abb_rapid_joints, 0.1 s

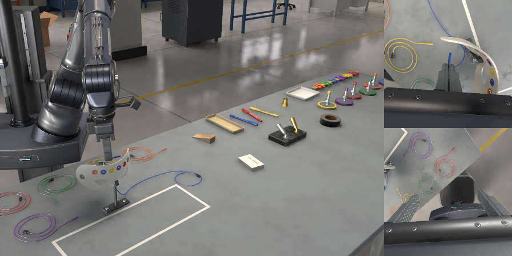R joints -51 42 -12 50 -7 101 41, 438 79 326, 0 0 -100, 0 -100 0, 110. L joints 8 12 -8 104 -23 60 -87, 399 366 122, -1 4 -100, 99 14 0, 1. Torso joints 443. Camera 1407 506 687, -90 8 -43, 8 100 3
T_ROB_R: MoveAbsJ [-50.9,42.4,-11.8,50.3,-7.2,101.3,40.5], vmax, fine, tool0;
T_ROB_R: g_MoveTo 110.0;
T_ROB_L: MoveAbsJ [8.1,12.0,-8.2,103.9,-23.4,60.2,-87.1], vmax, fine, tool0;
T_ROB_L: g_MoveTo 0.6;
Set_torso [443.4];

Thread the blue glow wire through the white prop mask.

T_ROB_L: MoveAbsJ [9.4,12.9,-8.8,104.1,-23.3,58.5,-88.1], vmax, fine, tool0;
T_ROB_L: g_MoveTo 0.0;
